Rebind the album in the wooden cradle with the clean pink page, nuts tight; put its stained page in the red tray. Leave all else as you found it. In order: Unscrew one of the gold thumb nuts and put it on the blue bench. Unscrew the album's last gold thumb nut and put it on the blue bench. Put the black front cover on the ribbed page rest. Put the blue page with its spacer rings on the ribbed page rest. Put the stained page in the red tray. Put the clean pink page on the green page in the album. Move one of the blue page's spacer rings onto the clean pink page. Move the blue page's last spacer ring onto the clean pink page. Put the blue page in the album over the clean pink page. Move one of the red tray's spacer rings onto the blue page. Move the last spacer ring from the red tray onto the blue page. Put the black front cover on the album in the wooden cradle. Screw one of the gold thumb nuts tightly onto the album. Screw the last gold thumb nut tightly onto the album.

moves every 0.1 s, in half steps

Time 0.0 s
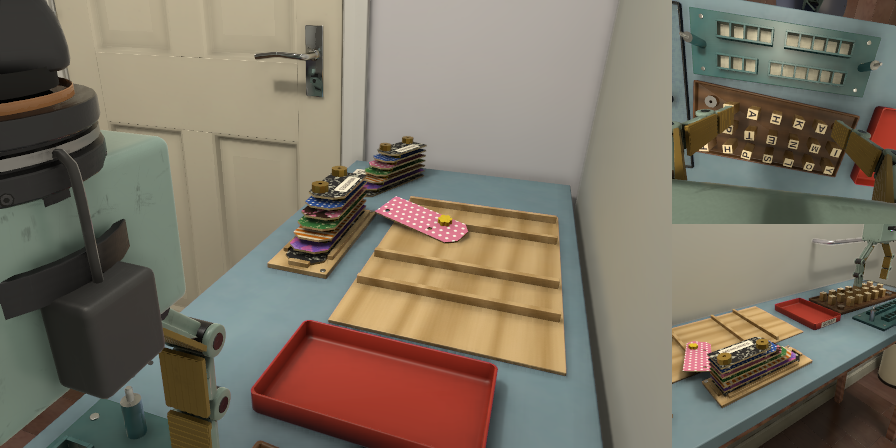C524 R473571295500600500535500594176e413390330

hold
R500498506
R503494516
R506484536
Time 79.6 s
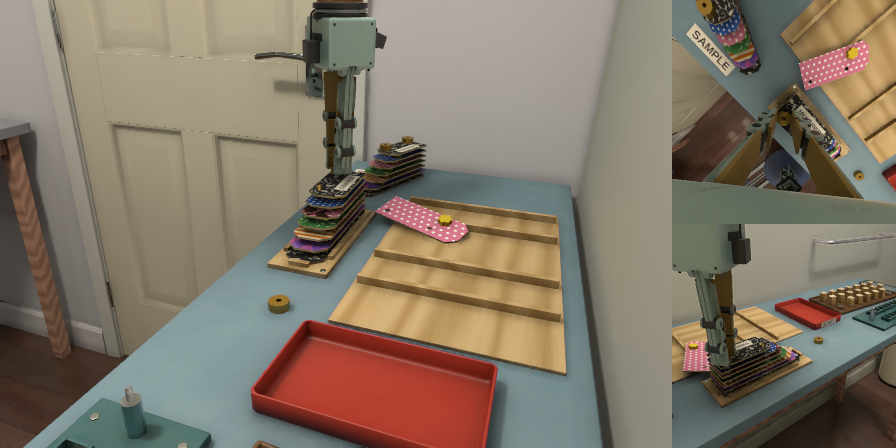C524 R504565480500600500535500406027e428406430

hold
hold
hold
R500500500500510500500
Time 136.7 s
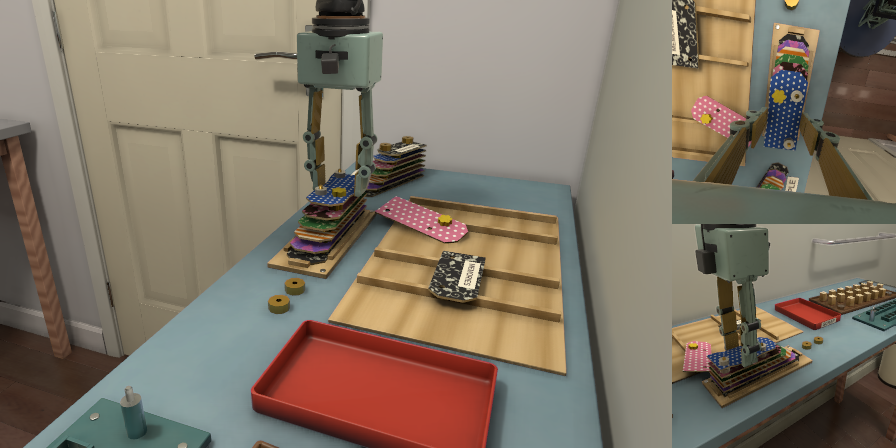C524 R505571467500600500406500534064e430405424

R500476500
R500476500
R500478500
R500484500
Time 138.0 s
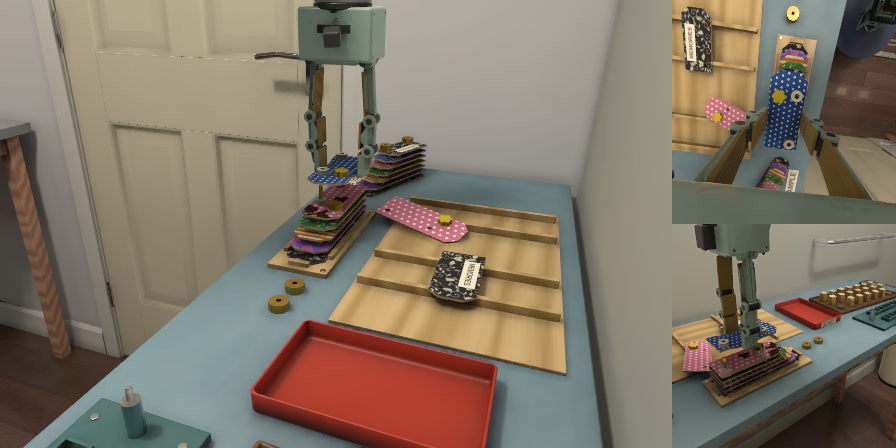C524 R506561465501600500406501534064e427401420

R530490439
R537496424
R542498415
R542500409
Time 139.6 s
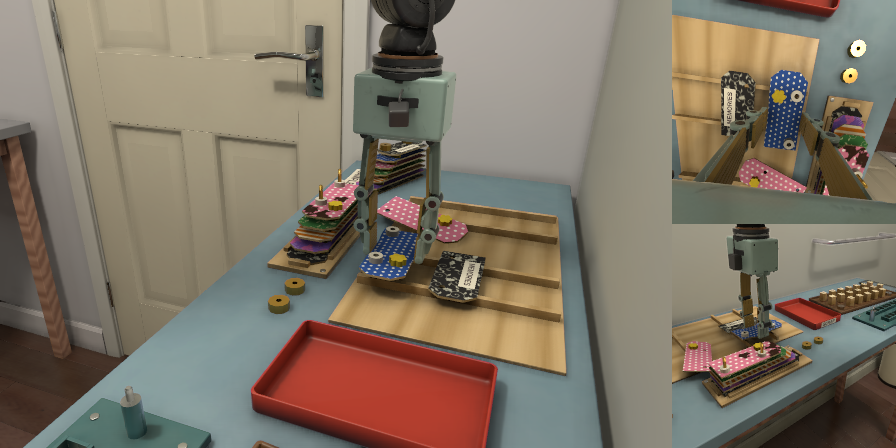C524 R526581425500600500406500534064e448411402

R500520500
R500512500
R498510501500500500514
hold
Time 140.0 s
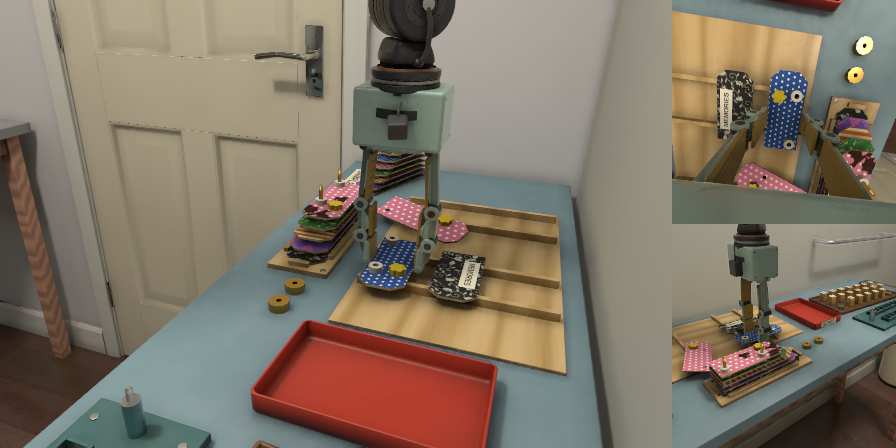C524 R526584425500600500406500534064e449413403

hold
hold
hold
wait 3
R500490500
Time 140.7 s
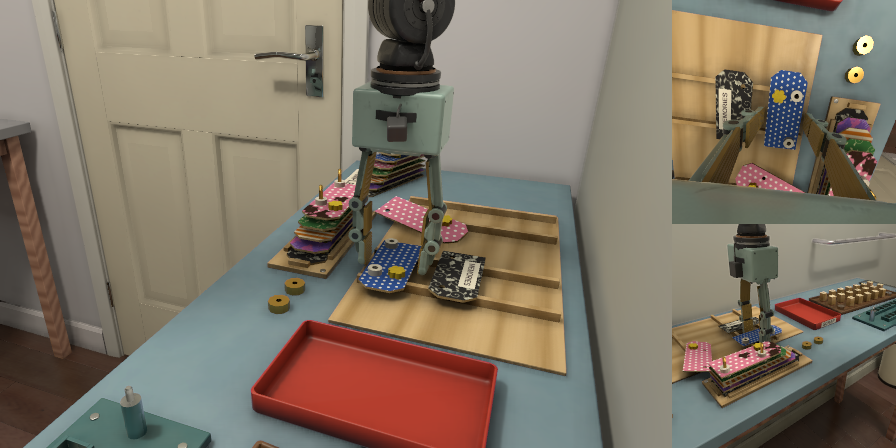C524 R526585425500600500406500534078e449413403

R500478500
R500456500
R500438500
R500420500
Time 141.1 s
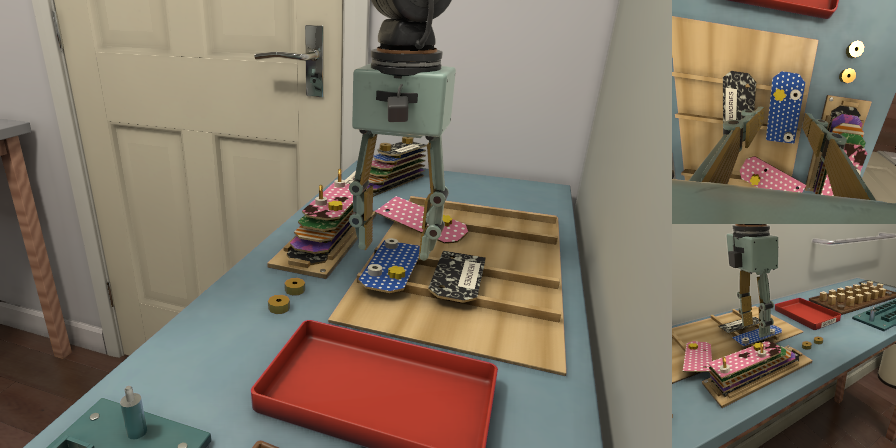C524 R526577425500600500406500534078e445409402

R499412503
R495420515
R486438528
R477462548
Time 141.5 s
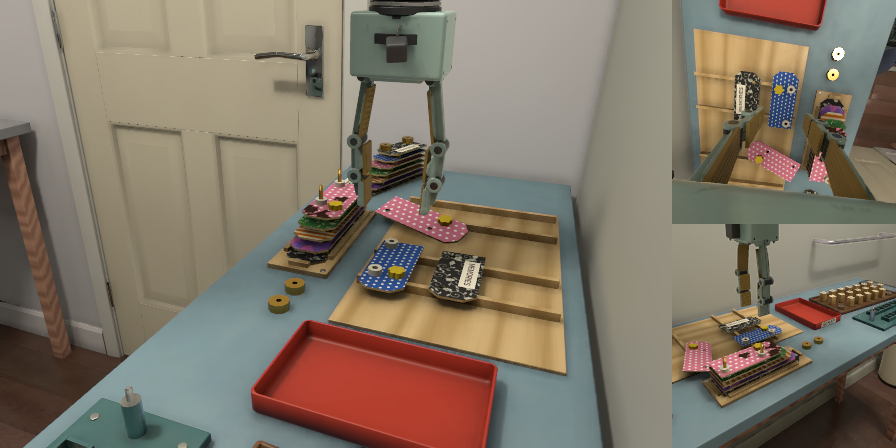C524 R524561428501600500406500534078e436402401

R468476566
R459490588
R452498599
R450502604
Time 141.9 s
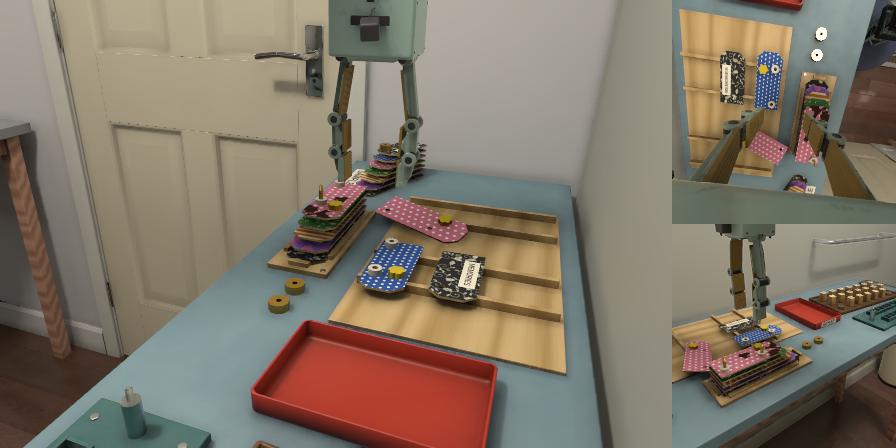C524 R516557444500600499406501534078e430400409

R451502602
R455506590
R462512575
R474522553
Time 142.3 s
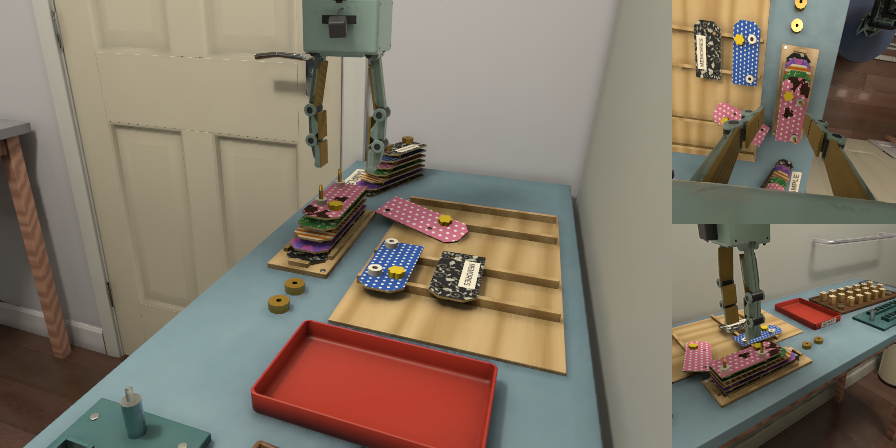C524 R507558463501600499406501534078e426400419

R485534535
R493544515
R498546505
R502536499
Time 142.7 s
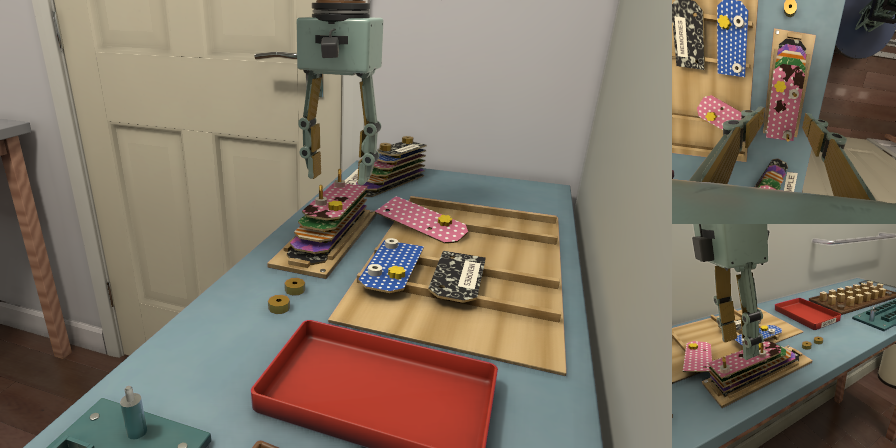C524 R505567468500600499406500534078e429403424

R502524499
hold
R500502500
hold
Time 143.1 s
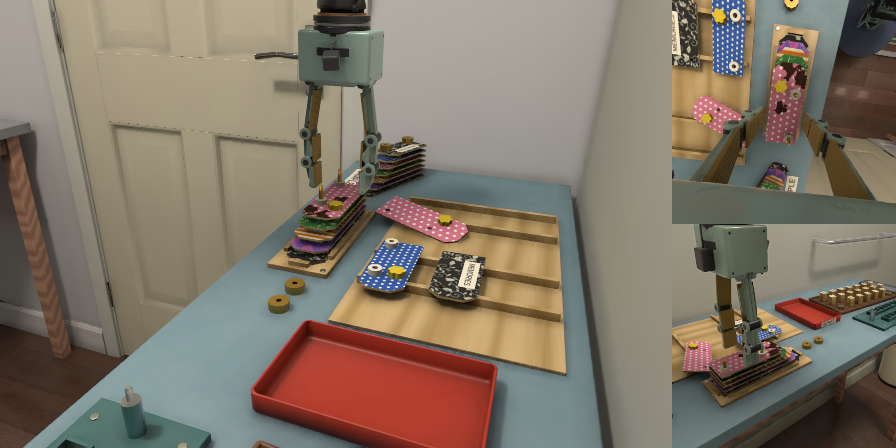C524 R505570468500600500406500534078e430405424

hold
hold
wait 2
R500506500
R500512500
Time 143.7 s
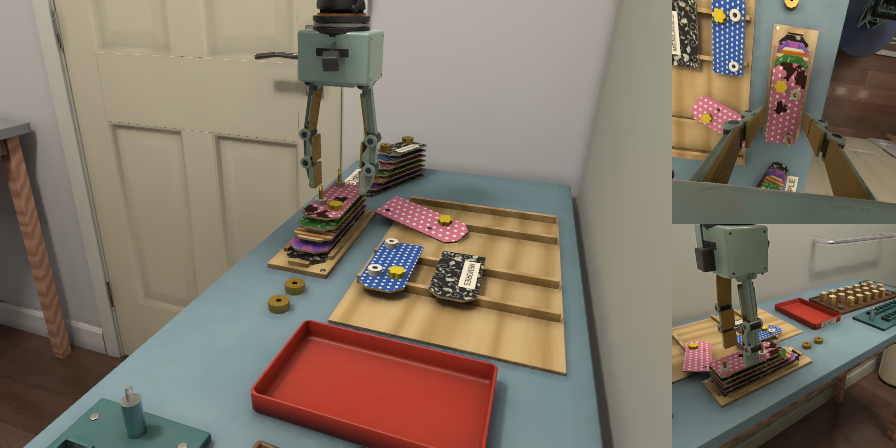C524 R505570468500600500406500534078e430405424

R500518500
R499518498
R499516498
R500512500
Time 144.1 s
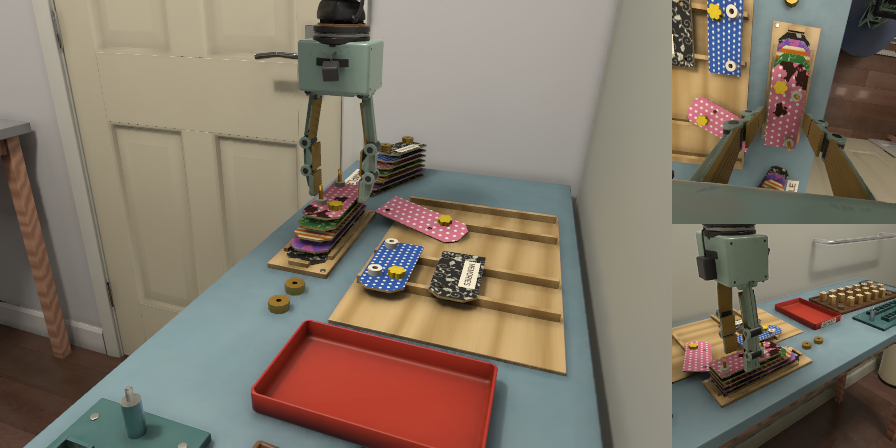C524 R505574467500600500406500534078e432406425

hold
hold
R500500500500500500485
hold
hold
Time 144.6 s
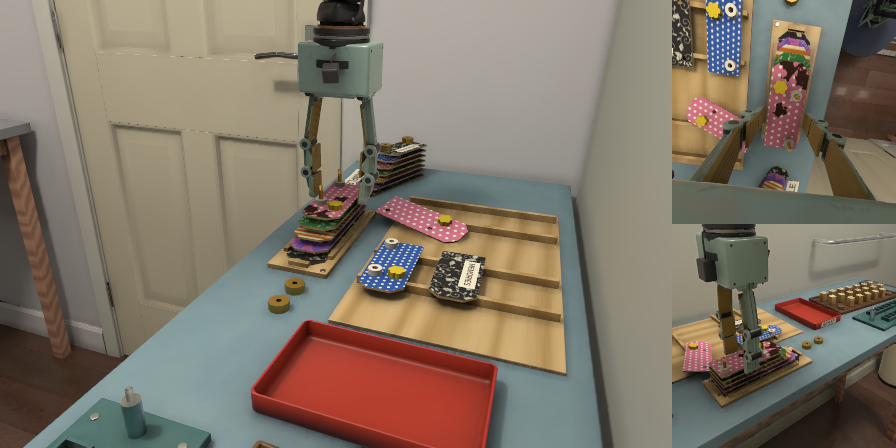C524 R505574467500600500406500534075e432407425

hold
hold
hold
hold
hold
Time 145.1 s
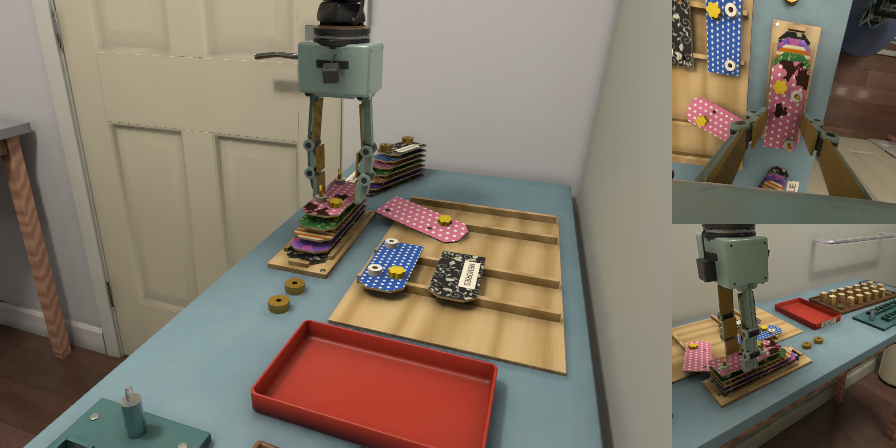C524 R505574467500600500406500534064e432407425

R500492500
R500484500
R500474500
R500470500
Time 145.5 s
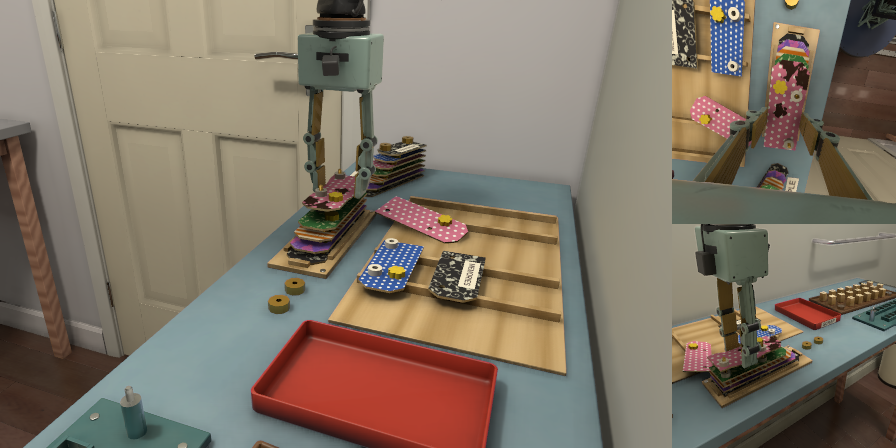C524 R505571467500600500406500534064e431405424

R500466500
R500466500
R499470498500502500500
R500472494500506500500
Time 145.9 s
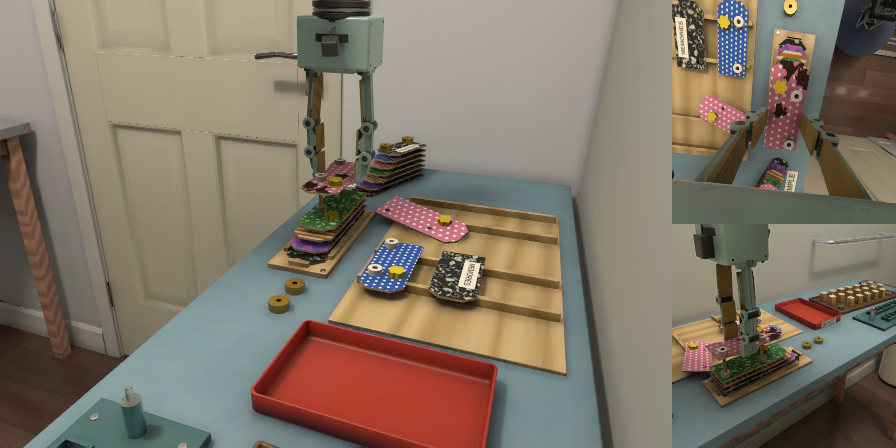C524 R505564467500600500406500535064e428402422

R502474482500512500500
R505476466500520500500
R508482444500526500500
R510488425500530500500
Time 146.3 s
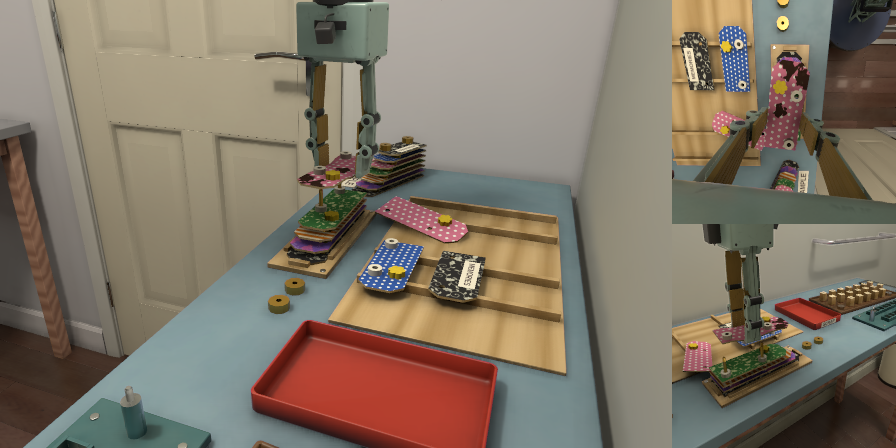C524 R506560459501600500413500549064e426399418

R512494407499532503500
R513496398498534501500
R514500394498534501500
R512500394498536501500
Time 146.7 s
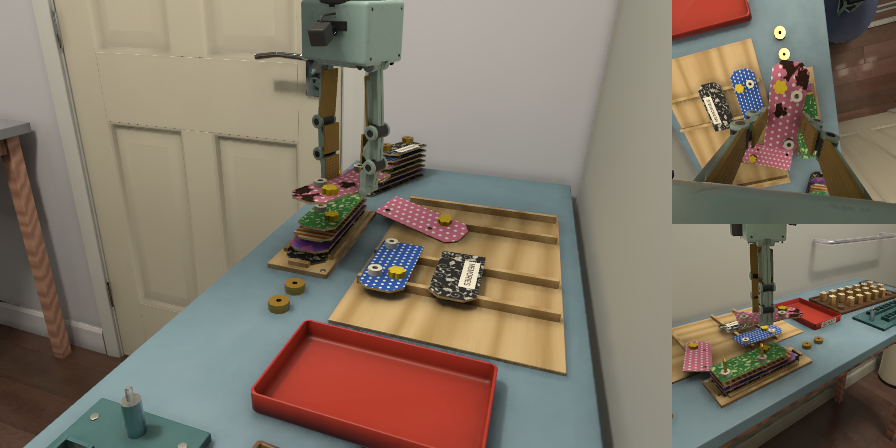C524 R509559438500600501427499568064e426396407

R514500395498536501500
R514500395498534501500
R514500394496534499500
R514500394496536499500
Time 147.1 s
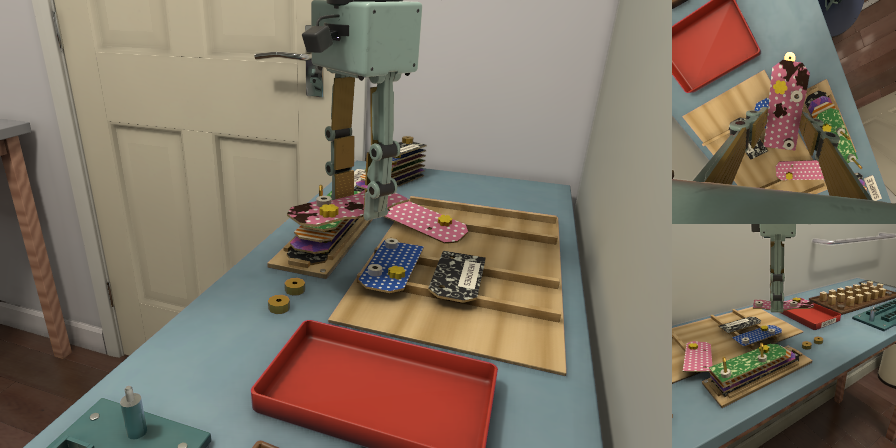C524 R512559416500600501447499585064e428394395

R512500396496536499500
R514500394496534501500
R514502395496534501500
R514502395496534499500
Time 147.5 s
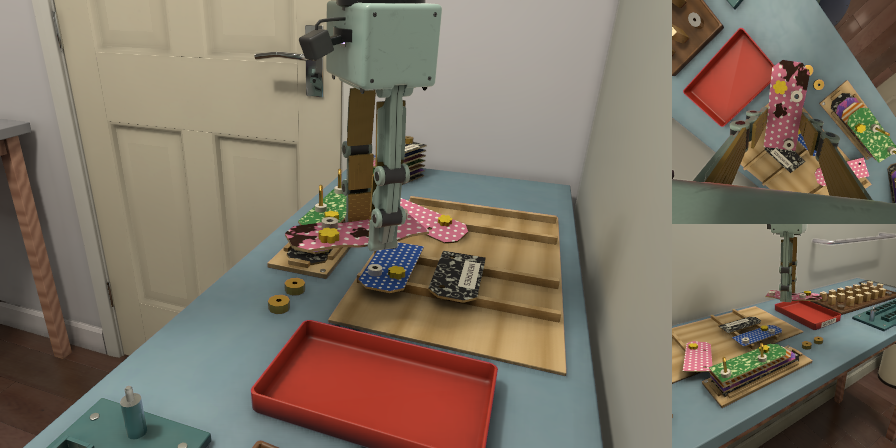C524 R515559395499600501470499595064e429394384

R514500395497536499500
R514500395497536499500
R513500398496534501500
R511504405496532501500
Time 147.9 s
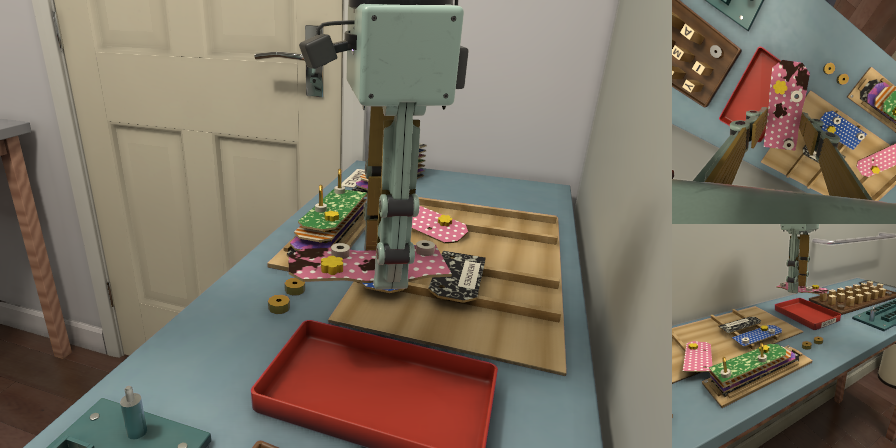C524 R517559376500600502491498600064e431394373

R511512416496530499500
R509524429496530499500
R507536447496530499500
R508548461496530499500
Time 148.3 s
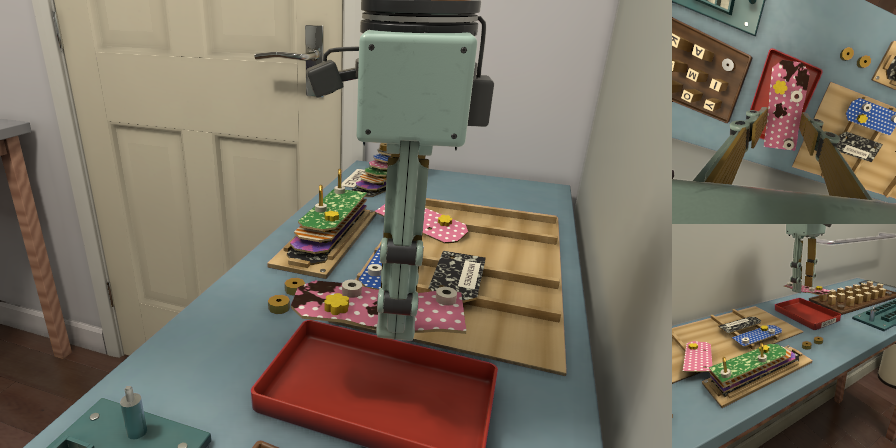C524 R519563361500600501514499599064e435397365

R504556475497528499500
R502560489497524499500
R498552494497518499500
R499542498497514499500
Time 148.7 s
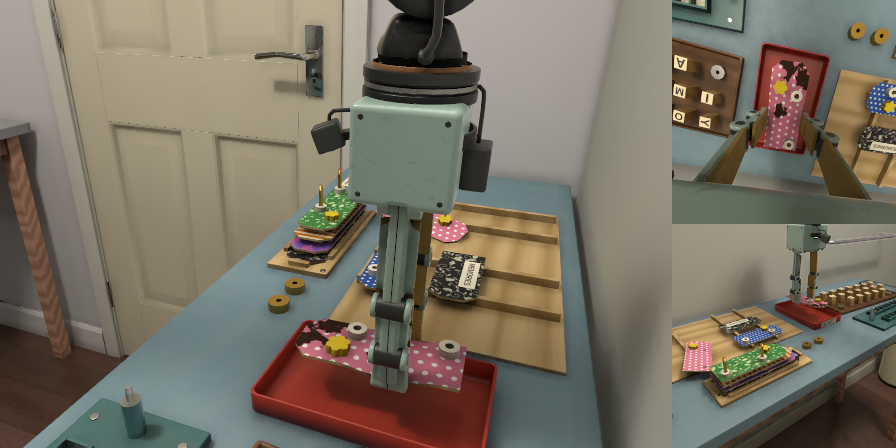C524 R520575357499600500531500595064e442403363

R500528500499510498500
R501518502
R500508500500502500500
hold
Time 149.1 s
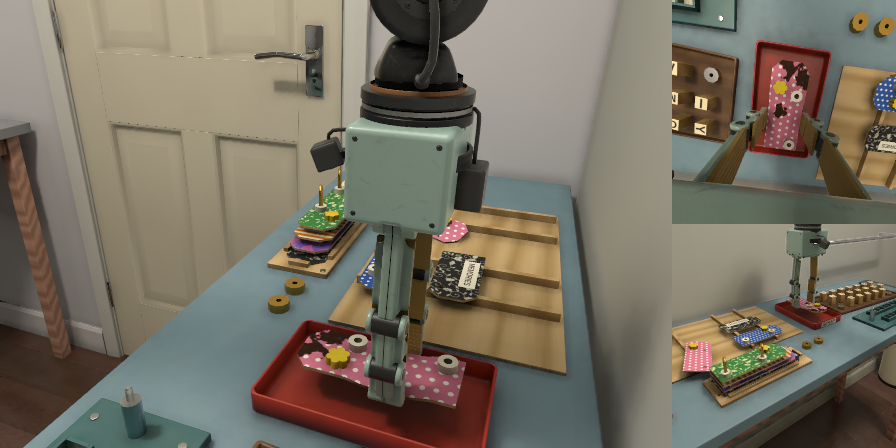C524 R520579357500600500536500593064e444405363

hold
hold
hold
R501508502
R501516502
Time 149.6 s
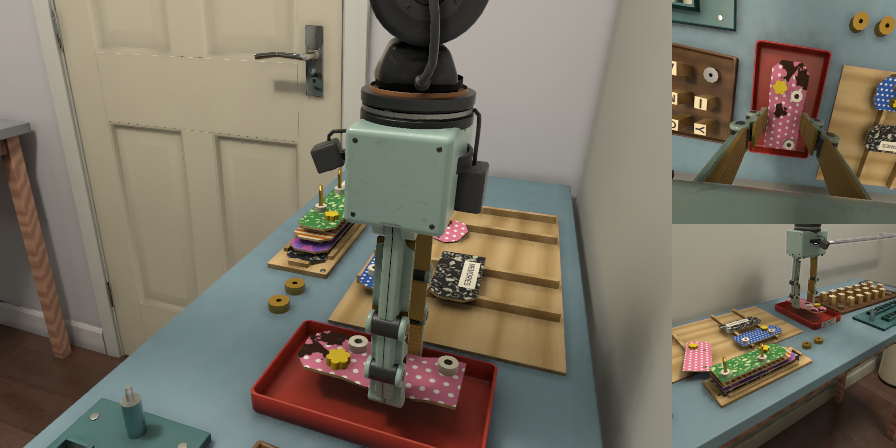C524 R520579357500600500535500593064e444405363

R500526500
R499530498
R500526500
R500520500
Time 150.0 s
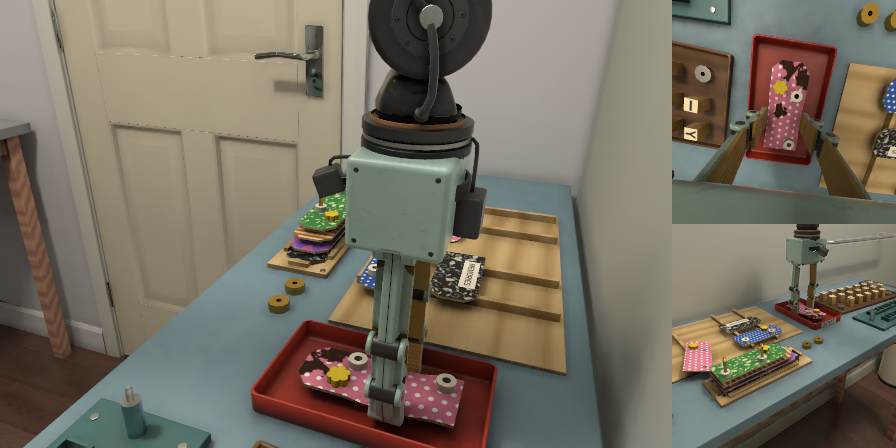C524 R520586357500600500535500594064e448408363

R498512501
R498508501499500498514
R500504500
hold
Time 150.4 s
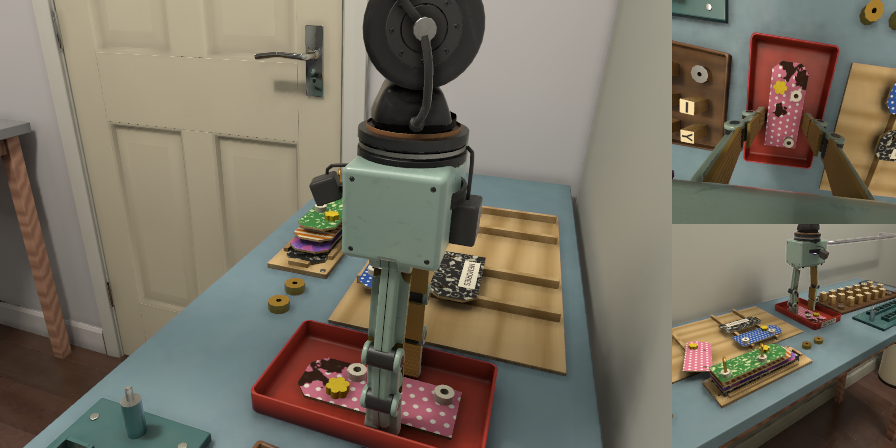C524 R520587357500600500535500593078e449408363

hold
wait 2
R500490500
R500480500
R500468500500496500500
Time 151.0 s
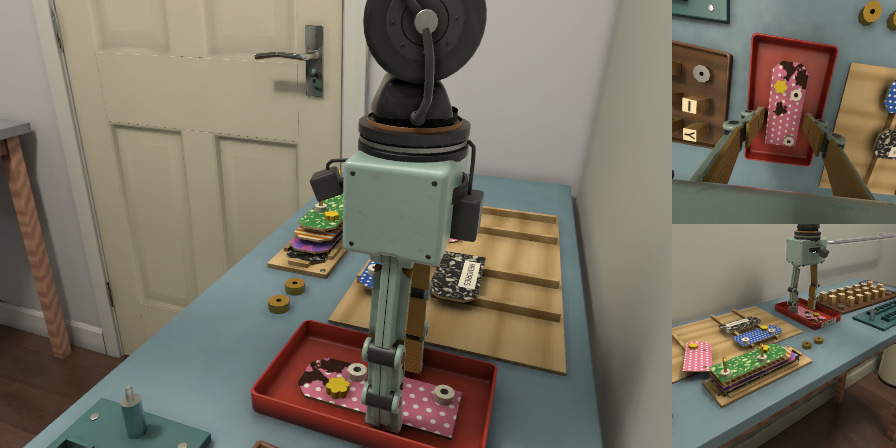C524 R520585357501600500535500594078e447407363

R501466502500492500497
R501460510502478499500
R503456522504462499500
R506460542504448499500
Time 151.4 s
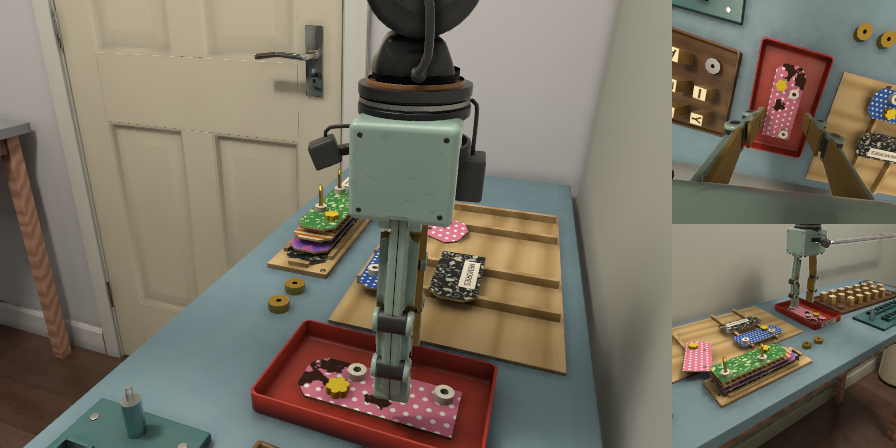C524 R520577359501600501521499598075e442403364

R512470564504438499500
R517484591503430497500
R519492610505426496500
R521500620504424494500
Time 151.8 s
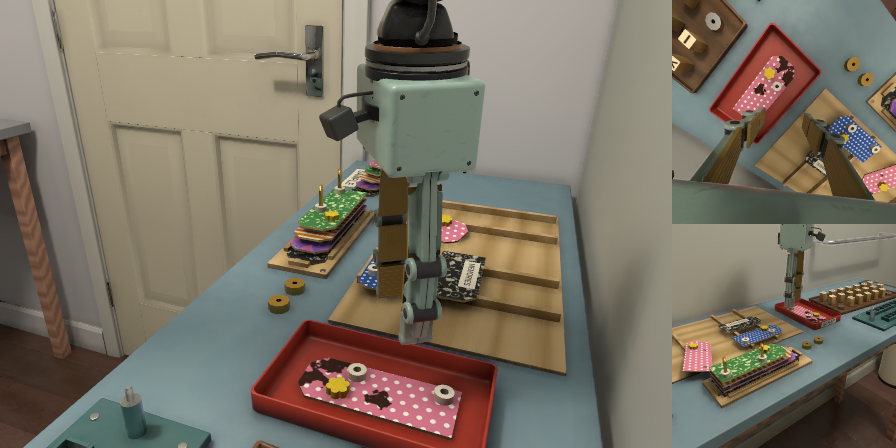C524 R523573376502600504473497596075e441402372

R523500621504424494500
R521500622506422494500
R522500624506422492500
R521502622507422491500
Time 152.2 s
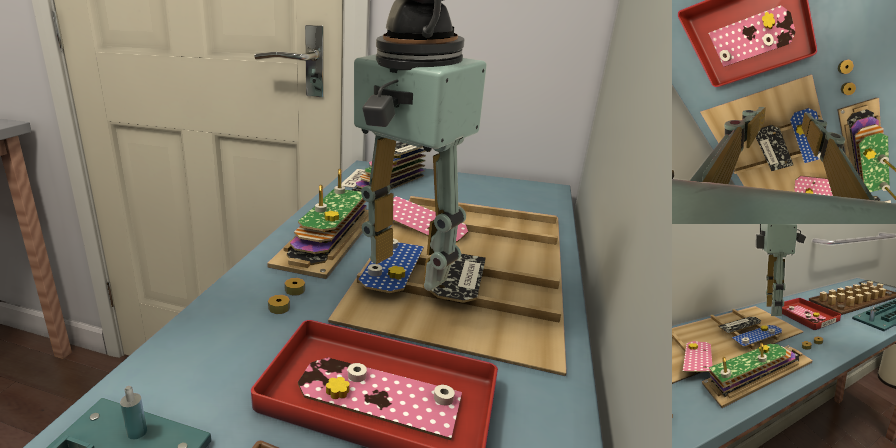C524 R527573401503600506426498567075e443404385

R522500624507422489500
R523502621507422489500
R521500622507424489500
R521500622506424487500
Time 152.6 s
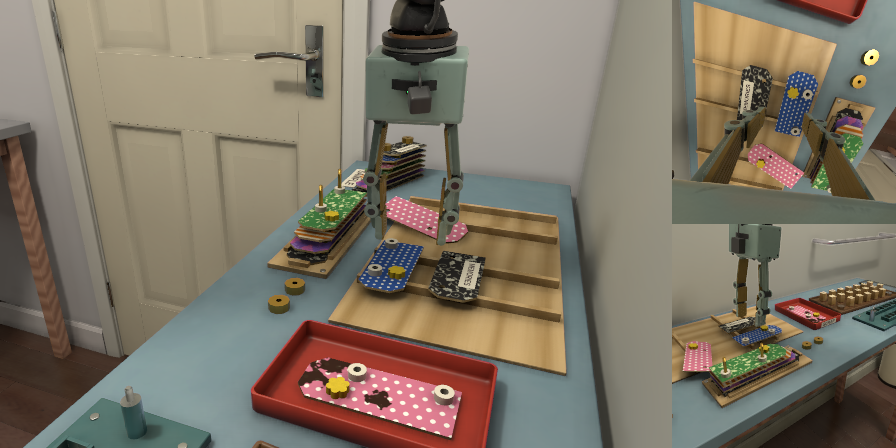C524 R531572427504599510401502517075e445407397

R521502622506424487500
R521502620504426486500
R522502613504428486500
R518504602504434486500
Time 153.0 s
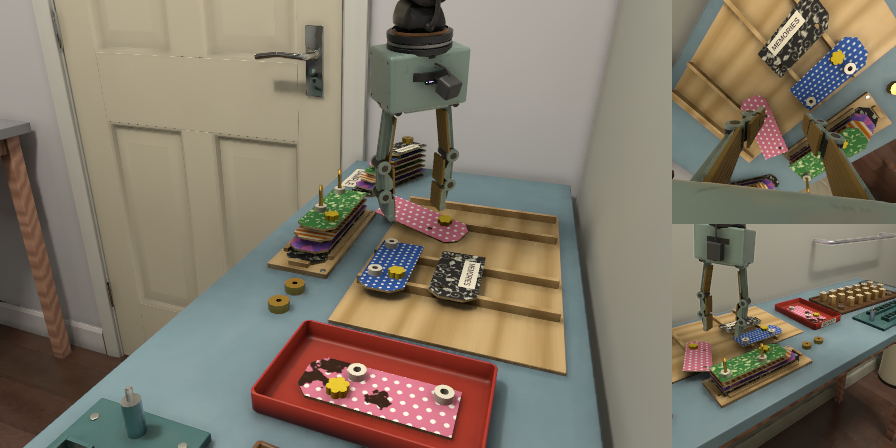C524 R535573451506599514407510464075e446412409

R517506585506442487500
R512514564505452490500
R509520545505462490500
R506520523504474492500
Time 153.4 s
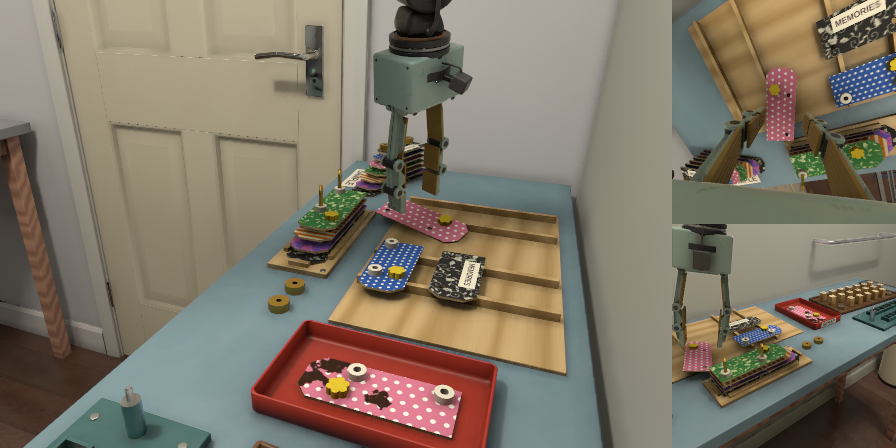C524 R538575466507598517427516433075e448416416

R503516509504484494500
R501510502503492497500
hold
hold
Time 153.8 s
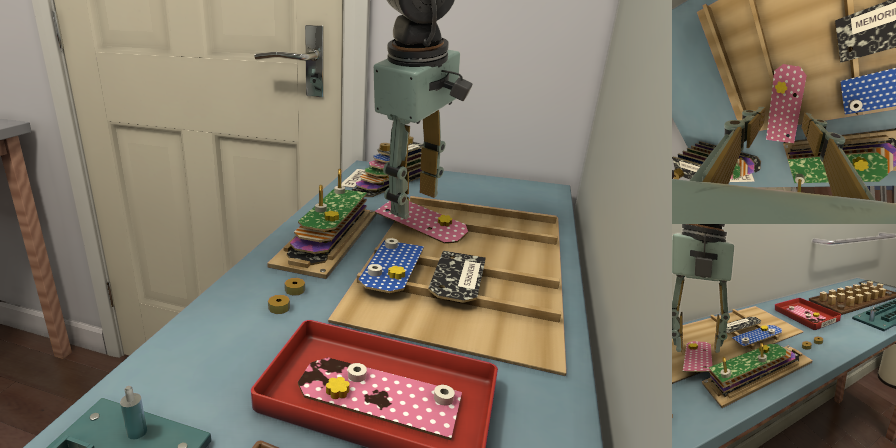C524 R538577467508598519433519428075e449417417

hold
hold
hold
hold
R501506502
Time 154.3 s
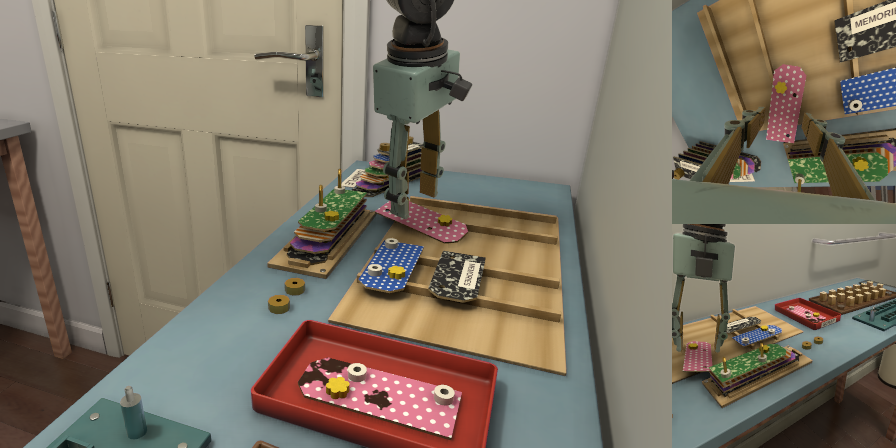C524 R538577467508598519433519428075e449417417

R499514503503500501500
R499522504
R499524504
R502520506
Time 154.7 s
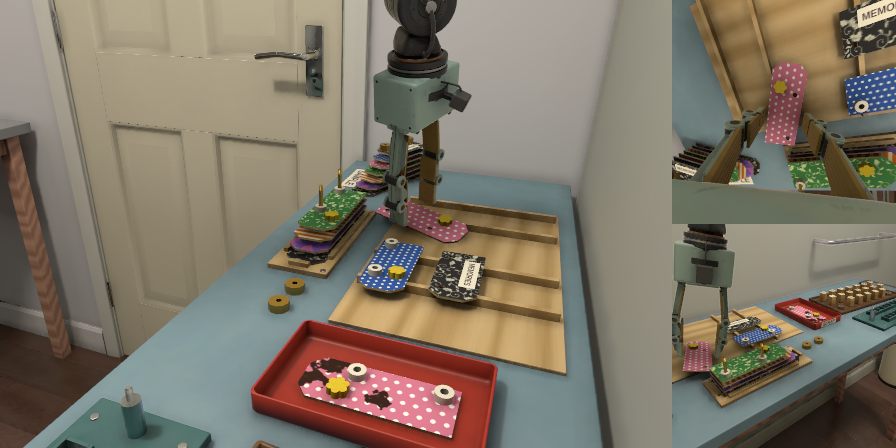C524 R538582468507598520433520428075e451419417

R501518504
R501512504
R501510502
hold
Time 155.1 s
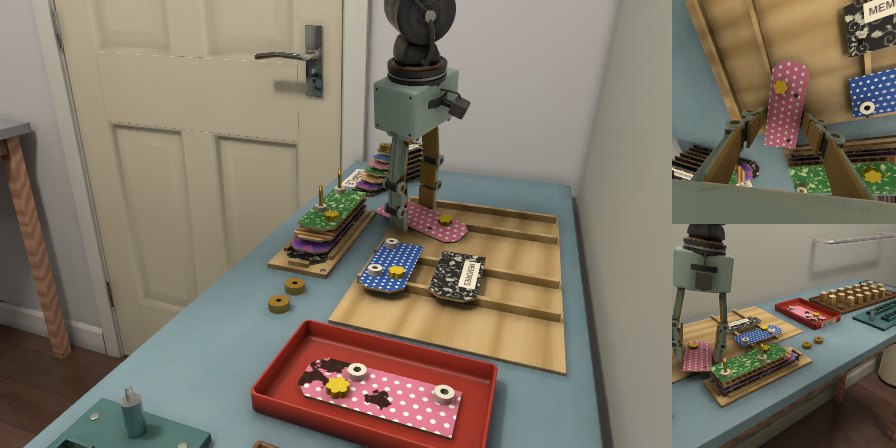C524 R538584468507598520433520428075e452421418

R500502500
R500500500502500499488
hold
R500500500
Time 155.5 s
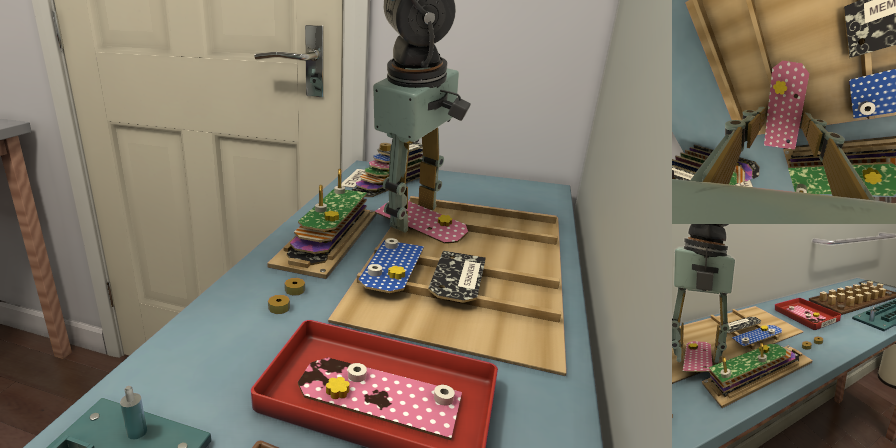C524 R538584468508598521433520428074e452421418

hold
hold
hold
R500492500
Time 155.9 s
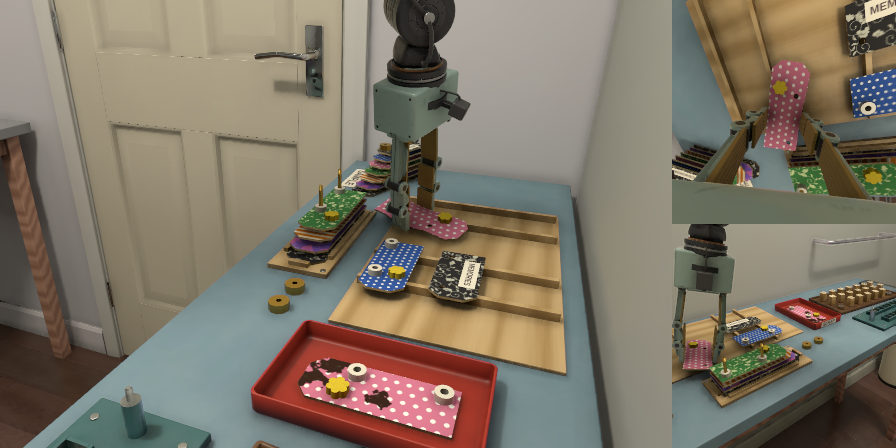C524 R538584468508598521433520428063e452421418

R500482500498502501500
R500470500498504501500
R500464500499508503500
R500452500498518505500
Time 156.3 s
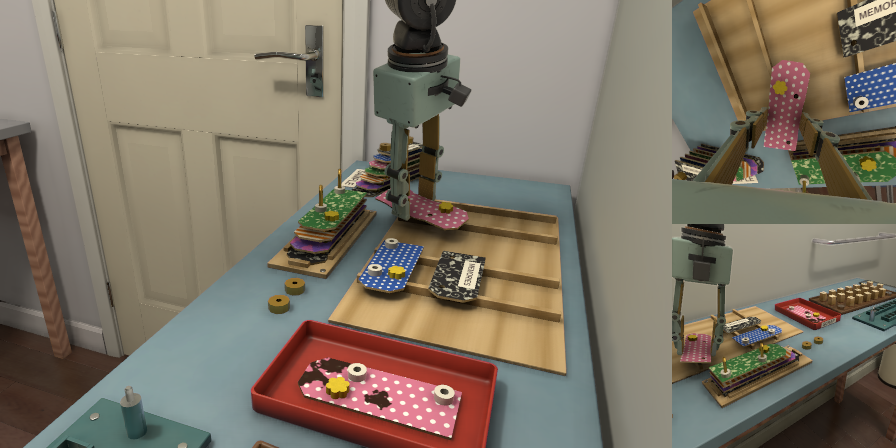C524 R538578468507598520430519431063e450419417

R500440500496530508500
R496432501495540510500
R491430499495544510500
R478440499495544510500
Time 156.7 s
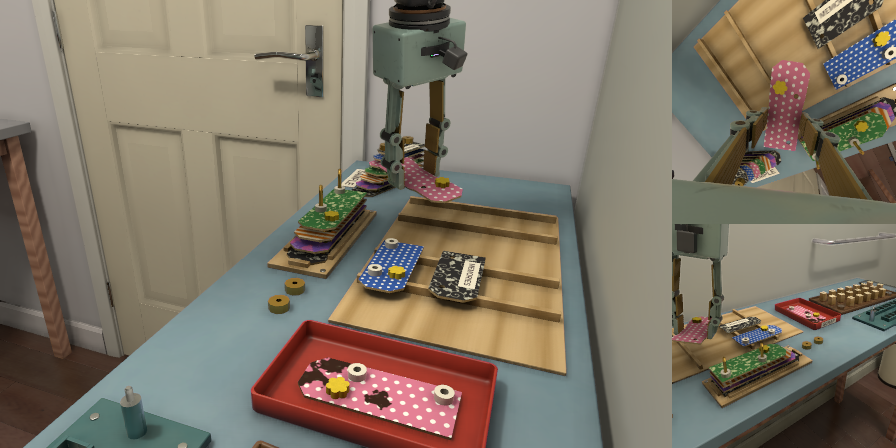C524 R537564468506599515412512454063e444413417

R464454500495544510500
R445472500493546511500
R427486498493548509500
R413496499491550510500
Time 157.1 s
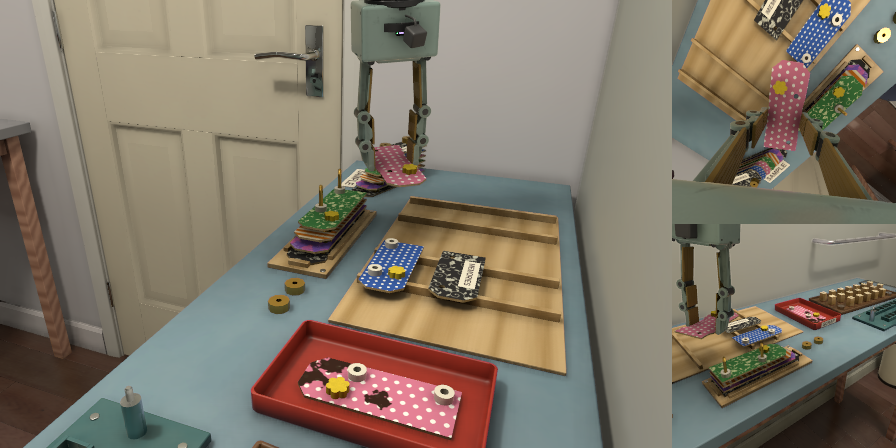C524 R527559468504599510402506481063e436407418

R408500496491552510500
R415504498491550510500
R427510498492546507500
R447518499492538507500
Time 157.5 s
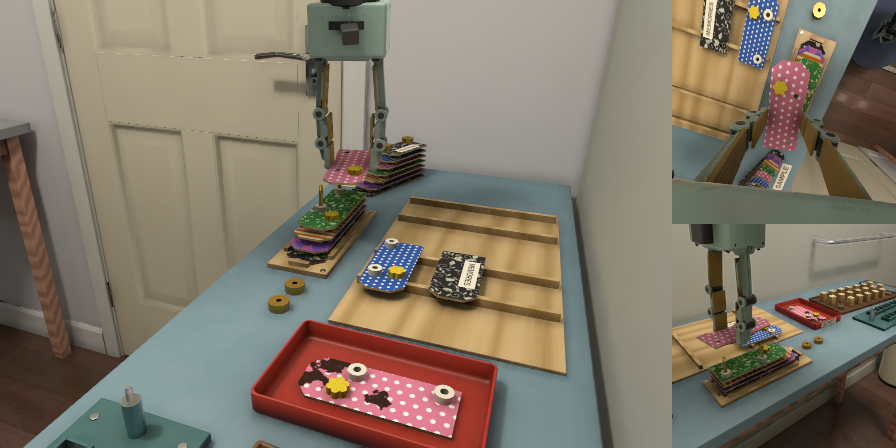C524 R508560467503600503402502520063e427401420

R464524500494532506500
R483524500496522506500
R494518500498512505500
R500508500499504503500
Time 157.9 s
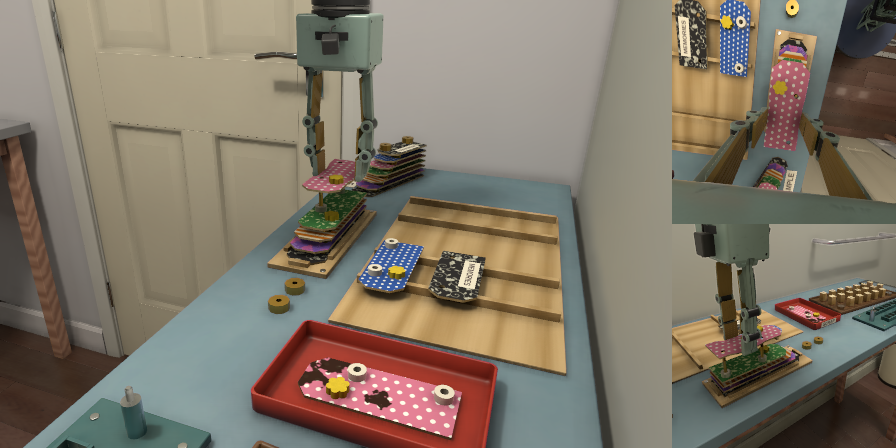C524 R505564467501600500406500533063e427402422

hold
hold
R501500502
hold
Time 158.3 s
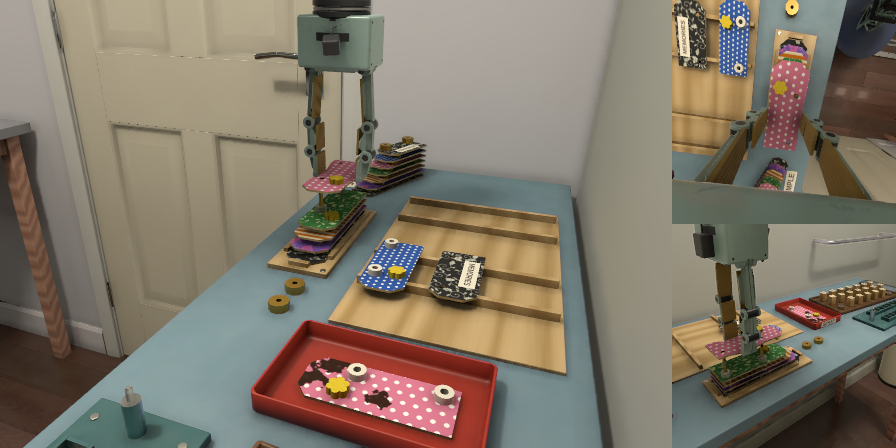C524 R505564467500600500406500533063e428402422

hold
hold
R500506500
R498512501
R498514501
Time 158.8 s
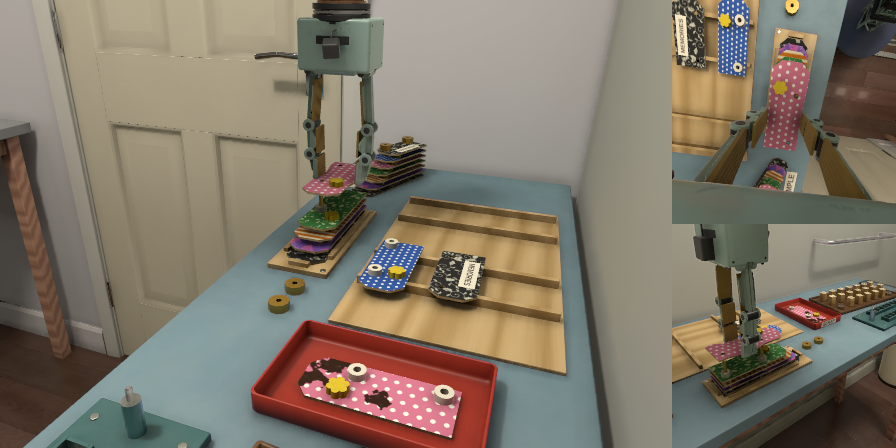C524 R505566467500600500406500533063e428403423

R498510501
R500510500
R500510500
hold
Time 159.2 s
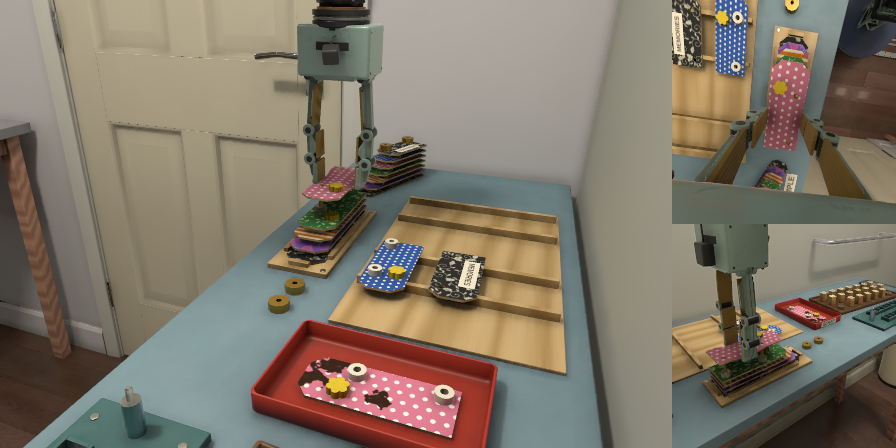C524 R505568467500600500406500533063e429404423

hold
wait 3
R500506500
R500514500
R500522500
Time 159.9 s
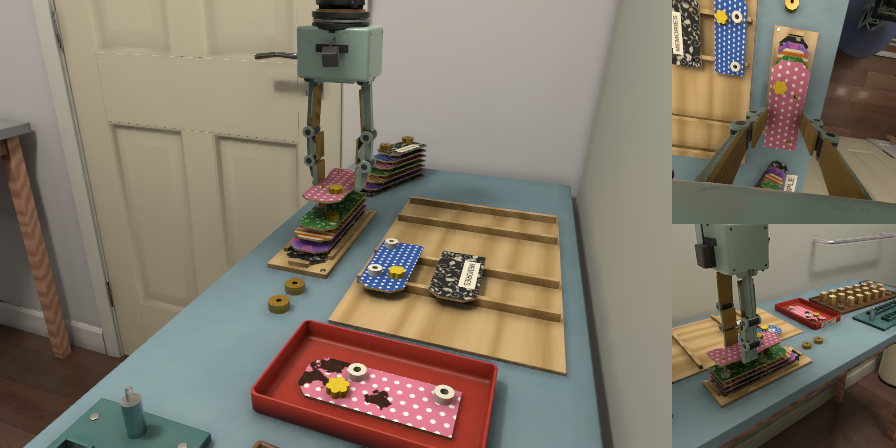C524 R505569467500600500406500533063e430404424

R500524500
R499524498
R500522500
R500516500
